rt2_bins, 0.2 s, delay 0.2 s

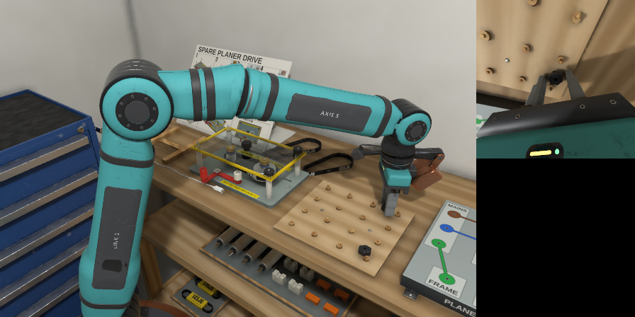R 505 -552 28, 0 0 -100, 95 32 0, 39. Camera -297 -589 612, 75 42 -51, 46 -89 -5

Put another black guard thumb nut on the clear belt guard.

0 128 128 128 128 128 128 255
